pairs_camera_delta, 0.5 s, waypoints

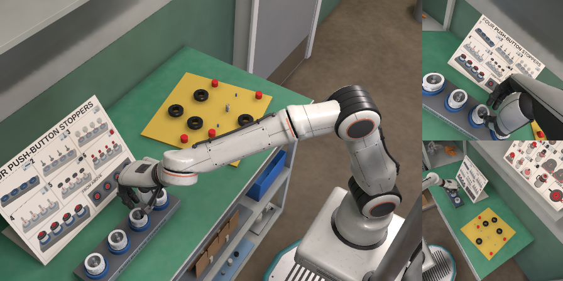R -204 185 1306, -4 65 76, -83 -45 34, 24, tips 21 44 177, 34 89 178, 9 89 178, -14 57 93, -31 56 84. Base. Camera 1201, 0 -67 -74

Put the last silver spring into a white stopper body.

position x=+106 y=-120 z=+104 rotation rx=-0.1 ry=-0.8 rz=-0.8 grip=+1 thumb thumb_x=+0 thumb_y=+0 thumb_z=+0 index index_x=+0 index_y=+0 index_z=+0 middle middle_x=+0 middle_y=+0 middle_z=+0 ring ring_x=-1 ring_y=+0 ring_z=+0 little little_x=+0 little_y=+0 little_z=+0 | base forward=+0 left=+0 turn_left=+0.0
